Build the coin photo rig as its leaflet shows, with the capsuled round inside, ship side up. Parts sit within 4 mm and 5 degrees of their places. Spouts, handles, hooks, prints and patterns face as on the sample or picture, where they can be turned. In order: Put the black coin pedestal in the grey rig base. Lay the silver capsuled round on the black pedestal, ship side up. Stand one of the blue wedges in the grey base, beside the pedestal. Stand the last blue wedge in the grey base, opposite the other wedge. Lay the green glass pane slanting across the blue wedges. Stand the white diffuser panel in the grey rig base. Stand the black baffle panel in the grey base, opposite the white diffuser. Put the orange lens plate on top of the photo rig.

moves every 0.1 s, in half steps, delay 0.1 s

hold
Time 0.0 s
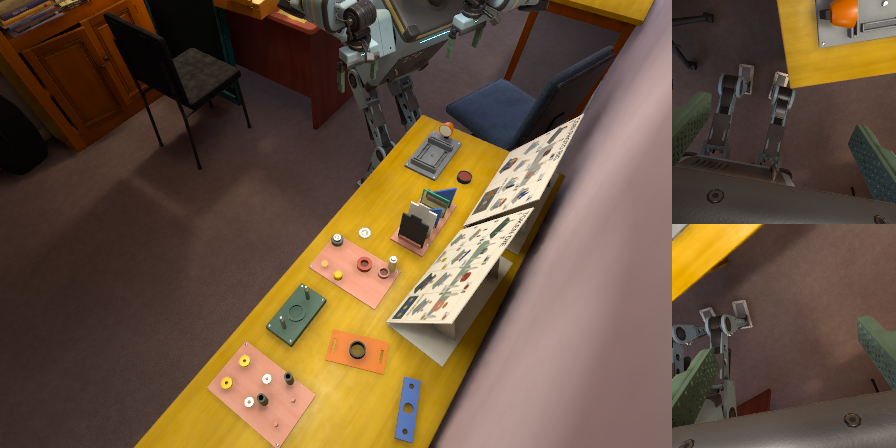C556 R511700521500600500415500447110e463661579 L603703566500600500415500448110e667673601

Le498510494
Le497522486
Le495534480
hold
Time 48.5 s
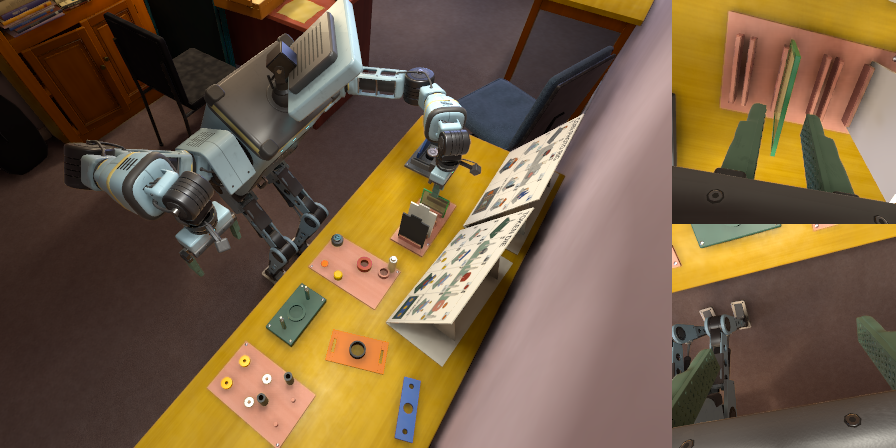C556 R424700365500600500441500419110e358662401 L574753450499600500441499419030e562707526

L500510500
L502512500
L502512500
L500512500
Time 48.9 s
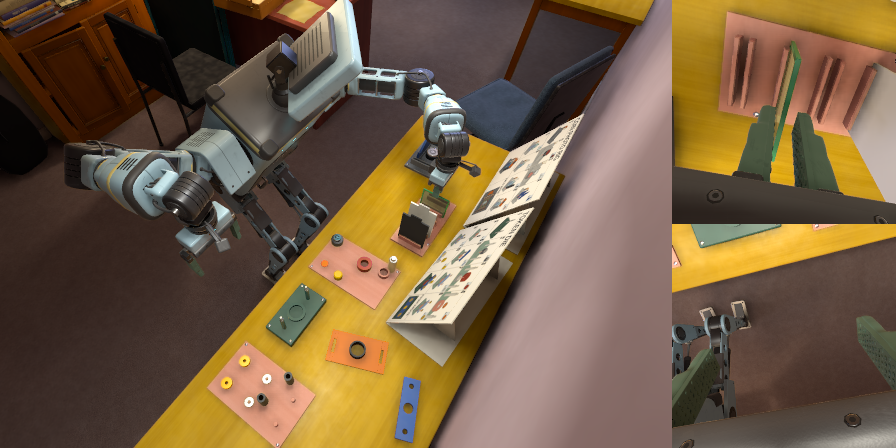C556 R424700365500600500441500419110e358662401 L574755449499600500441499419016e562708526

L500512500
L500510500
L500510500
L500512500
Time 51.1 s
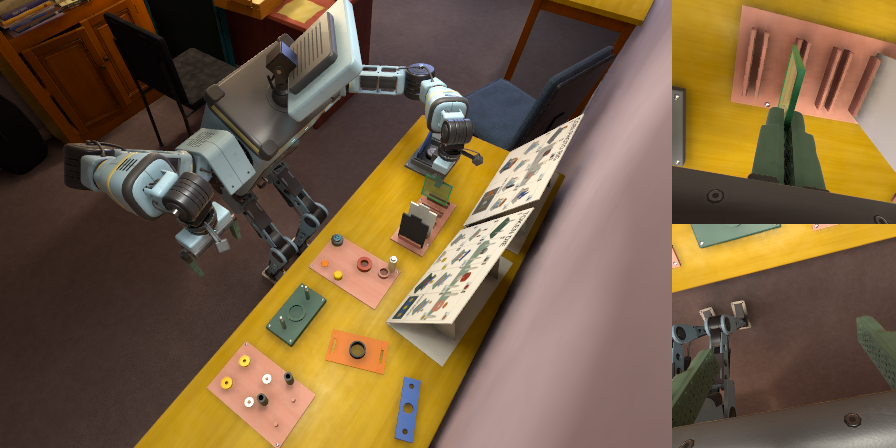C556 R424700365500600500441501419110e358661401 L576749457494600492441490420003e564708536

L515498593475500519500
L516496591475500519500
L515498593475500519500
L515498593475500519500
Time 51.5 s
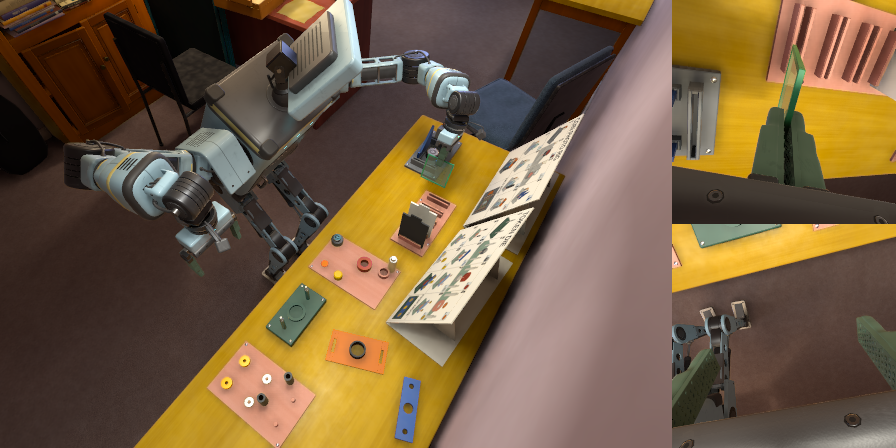C556 R424700365500600500441501419110e358661401 L579748477480594473444467424003e564713563

L517496593475500519500
L517496593475502519500
L516500591475502519500
L516506585477500517500
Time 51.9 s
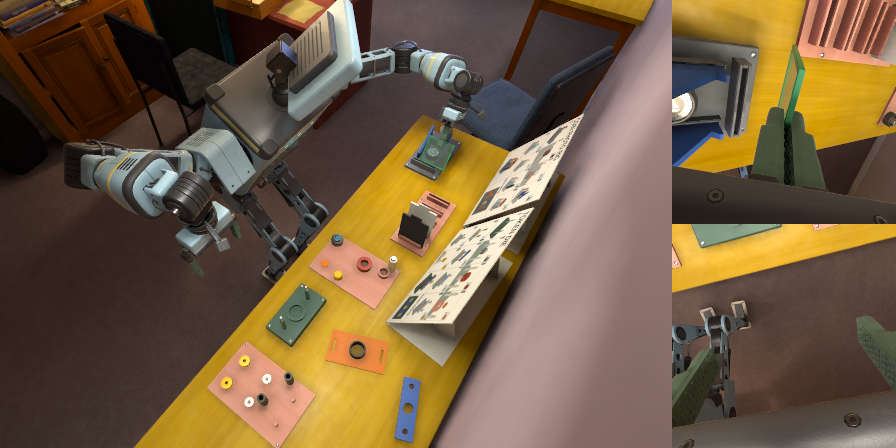C556 R424700365501600500441501419110e358661401 L583747498467583456450445433003e556716584

L514516573481500513500
L511524559485500511500
L506528534492500508500
L501524514
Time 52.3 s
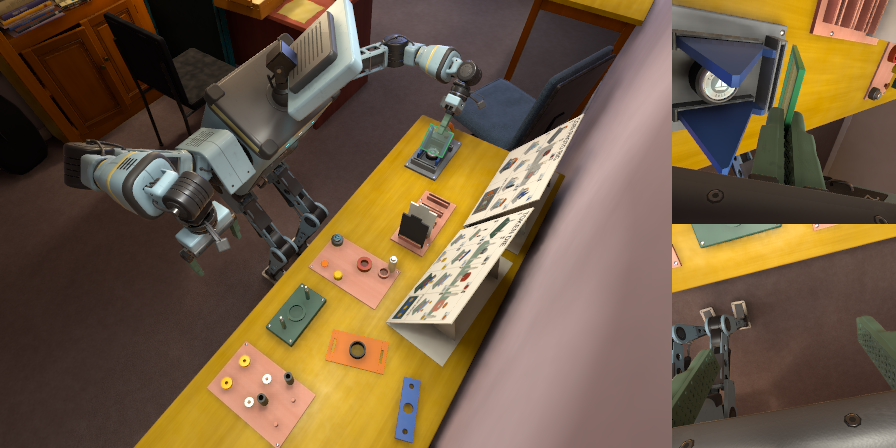C556 R424700366500600500441500419110e358661401 L586750514459572444457430442003e550718595

L500514504
L500504502500500500500
hold
L500500500
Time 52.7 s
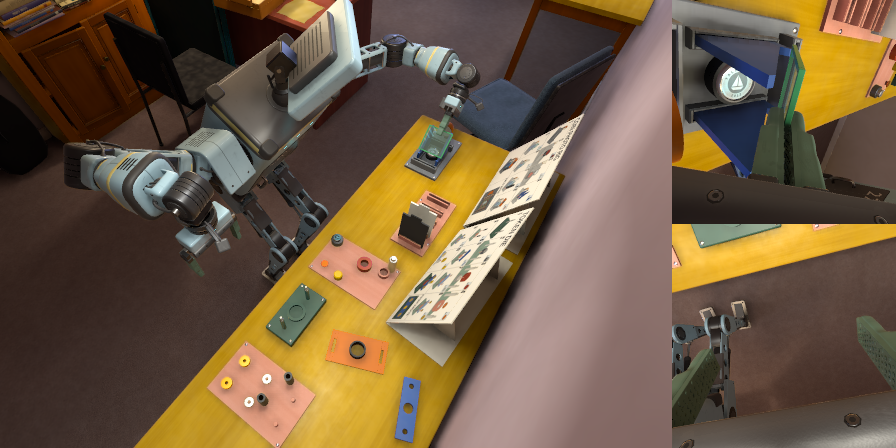C556 R424700365500600500441500419110e358661401 L587754516458571443458429443003e549718596

hold
L500504498500500502500
L498506498
L498508500
L500508500
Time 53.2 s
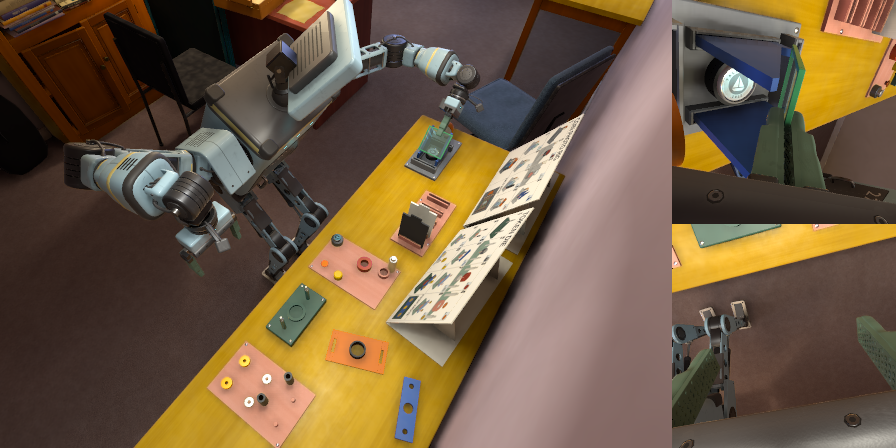C556 R424700365500600500441500419110e358661401 L586755516457570443459429443003e549719595

L500510500
L500510500
L500510500
L500508500
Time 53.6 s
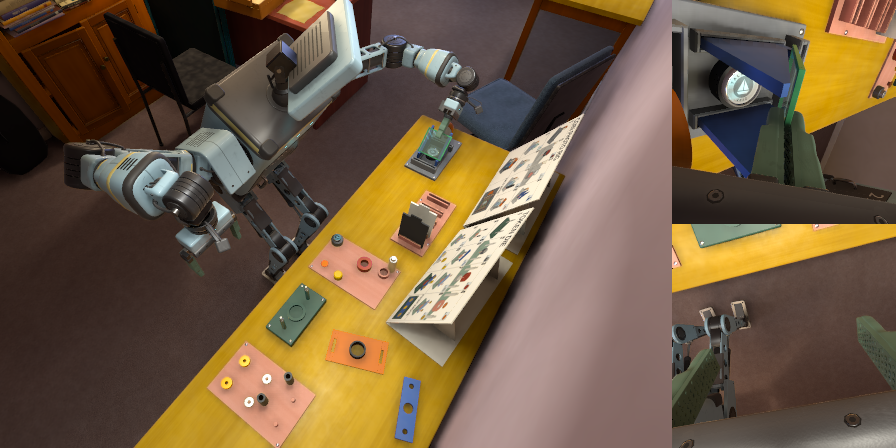C556 R424700365500600500441500419110e358661401 L586757516457570443459429443003e549719595

L500506500
L500504500
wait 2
L500502500500500500513
L500500500
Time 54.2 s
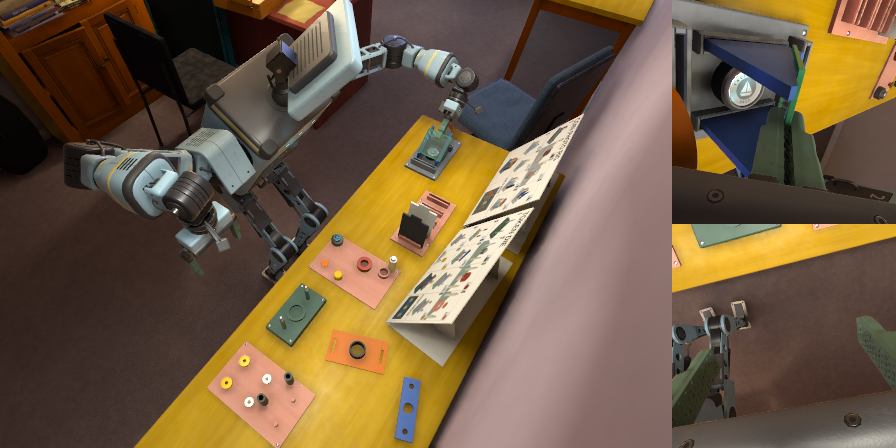C556 R424700365500600500441500419110e358661401 L586758516457570443459429443003e549719595

L504492506
L509482514
L517472523
L521462523500500500514e502486498
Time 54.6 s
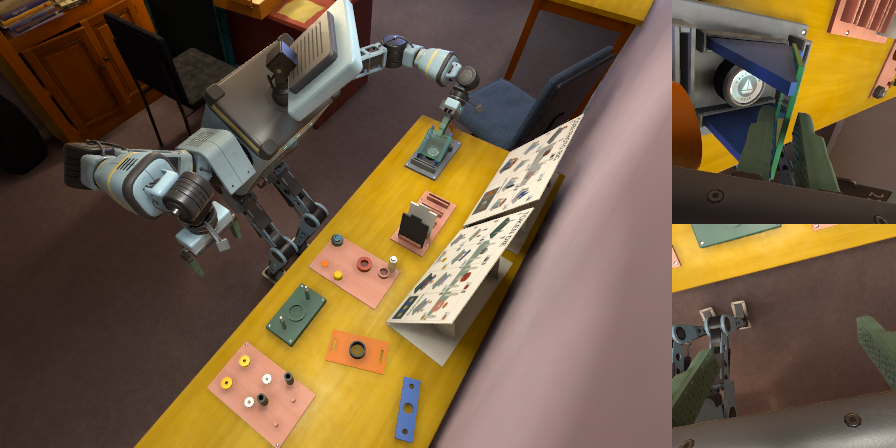C556 R424700365500600500441500419110e358661401 L587756518457570443459429443016e549719596

L518450509504500496500e508484490
L511444485510500493500e515484481
L494458450517500489500
L478476421519500487500
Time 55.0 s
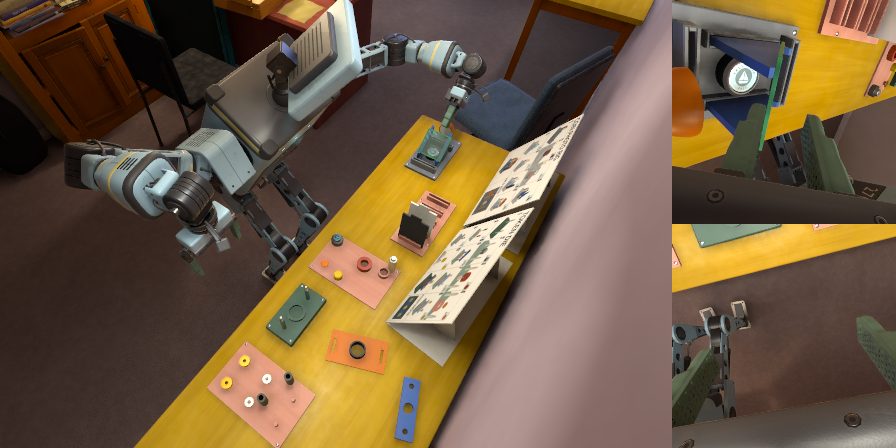C556 R424700366500600500441500419110e358662401 L591746519460573445457432441030e551716593

L468488408517500487500
L467494406517500489500
L466494408517500489500
L468494408517500487500e529486431
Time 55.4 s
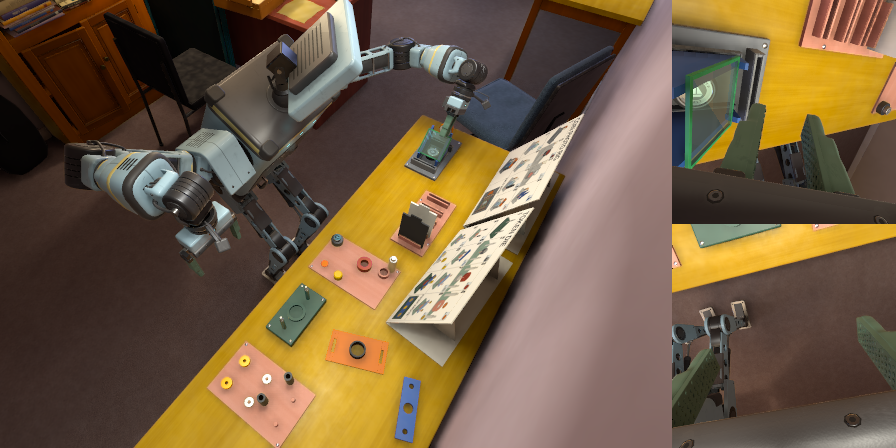C556 R424700365500600500441500419110e358662401 L585742500467584456451445432030e557715583

L468492408517500487500e528480425
L466492408517500487500e526480415
L466494408517500487500e520482411
L468492408517500487500e515478407
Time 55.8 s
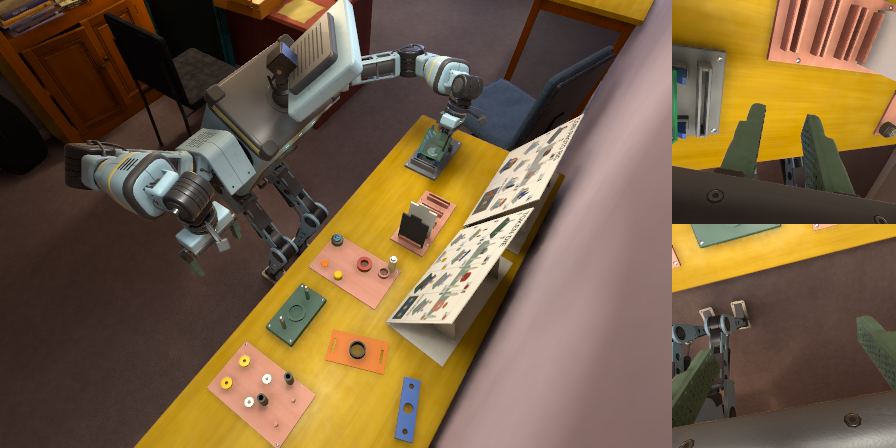C556 R424700365500600500441500419110e358662401 L578741480475592468446460426030e563711567

L468492408517500489500e509474400
L466494408517500489500
L468492408517500487500
L468492410517500487500
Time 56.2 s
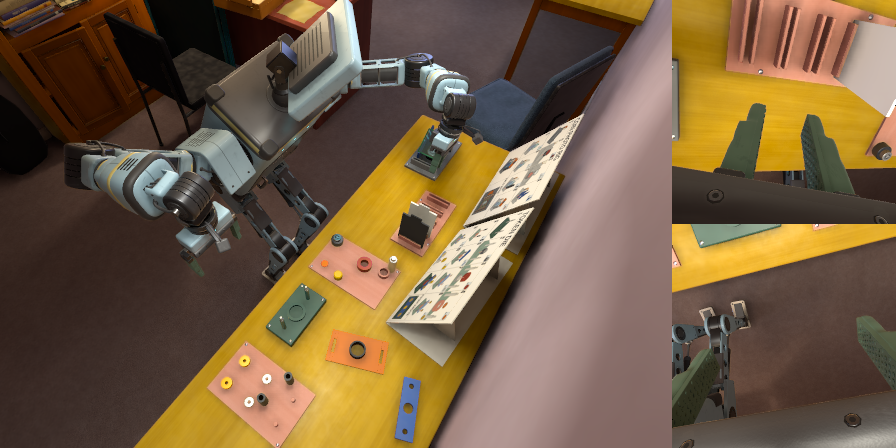C556 R424700365500600500441500419110e358662401 L570739460484597480443475422030e565706544

L468492410515500487500
L468494412515500487500
Re500502500 L472500423515500489500e461474400
L475504435512500491500
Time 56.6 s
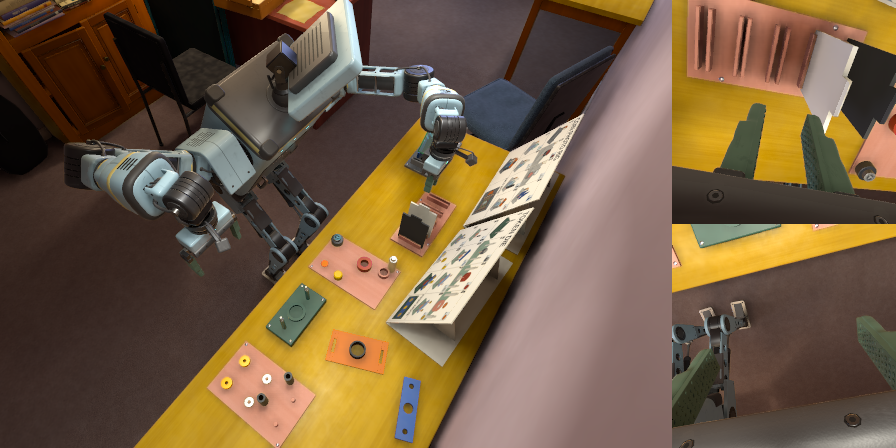C556 R424700365500600500441500419110e358661401 L563738440494600493441491420030e560701519

L484510455506500494500
L493514476502500496500
L498510492
hold
